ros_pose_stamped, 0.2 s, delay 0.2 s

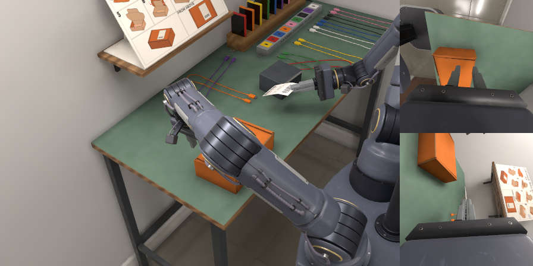R 409 -286 150, 78 60 -18, 24 -2 97, 0. L 513 107 160, 0 -21 -98, 100 1 0, 28. Base. Camera -90 802 1054, 48 -56 -68, -80 -59 -8
right_pose: {position: {x: 0.4092, y: -0.2858, z: 0.1505}, orientation: {x: 0.394, y: 0.658, z: 0.597, w: 0.235}}
right_gripper: {position: 0.0003}
left_pose: {position: {x: 0.5135, y: 0.1065, z: 0.1604}, orientation: {x: 0.701, y: 0.706, z: -0.072, w: 0.075}}
left_gripper: {position: 0.0284}
base: {forward: 0.0000, left: 0.0000, turn_left: 0.000}

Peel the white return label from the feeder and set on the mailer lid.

right_pose: {position: {x: 0.4216, y: -0.1862, z: 0.1476}, orientation: {x: 0.379, y: 0.667, z: 0.602, w: 0.220}}
right_gripper: {position: 0.0000}
left_pose: {position: {x: 0.5134, y: 0.1067, z: 0.1604}, orientation: {x: 0.701, y: 0.706, z: -0.072, w: 0.075}}
base: {forward: 0.0000, left: 0.0001, turn_left: 0.000}
